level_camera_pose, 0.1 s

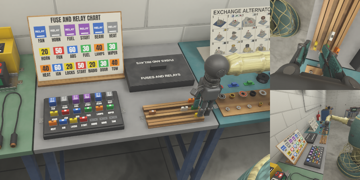R 331 872 766, 0 100 0, -20 0 98, 40. Base. Camera 1747, 4 71 70, 100 -6 0
R583718441500600500480500598040 B500500500

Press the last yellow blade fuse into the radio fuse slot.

hold
